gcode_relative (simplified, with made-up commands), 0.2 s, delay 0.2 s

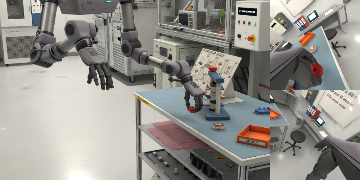R 502 -367 313, 0 0 -100, 100 0 0, 96, tips 15 -12 123, 26 105 124, 5 106 125, -16 106 122, -40 102 103. L 469 268 59, -1 0 -100, -100 9 1, 34, tips 14 -20 124, 22 -70 125, 5 -68 125, -12 -43 56, -28 -40 51. Base. Camera 1616 -1283 657, -69 68 -25, 71 71 -1

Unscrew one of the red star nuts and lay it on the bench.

T2 G91 G1 X-0.1 Y-0.6 Z-8.8 A-0.1 B-0.1 C-0.2 S19.4
